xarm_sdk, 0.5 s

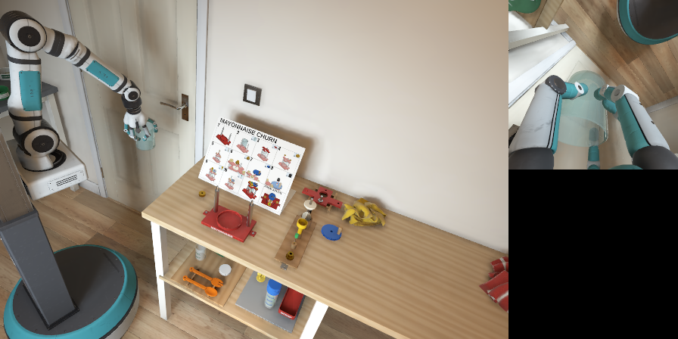R 467 19 965, 16 11 -98, -18 98 8, 66, tips 0 -26 145, 14 -4 146, 17 13 143, -43 61 147, -73 -23 147. Base. Camera -184 -1180 1815, 63 49 -60, 68 -73 12
arm.set_servo_cartesian([466.7, 18.9, 965.2, 175.4, 10.3, -170.5])
arm.set_gripper_position(354)
arm.move_thumb(0.0, -26.5, 144.6)
arm.move_index(14.4, -4.2, 145.9)
arm.move_middle(16.7, 13.1, 142.8)
arm.move_ring(-43.1, 61.3, 146.9)
arm.move_little(-72.6, -23.1, 146.5)
base.move(0.0, 0.0, 0.0)

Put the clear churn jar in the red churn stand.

arm.set_servo_cartesian([466.2, 19.0, 1014.0, 175.4, 10.4, -170.5])
arm.set_gripper_position(274)
arm.move_thumb(-1.0, -15.8, 139.6)
arm.move_index(-4.3, -2.3, 134.9)
arm.move_middle(-2.9, 10.9, 134.8)
arm.move_ring(-27.0, 33.3, 146.9)
arm.move_little(-43.5, -9.1, 146.5)
base.move(0.0, -0.1, 0.0)
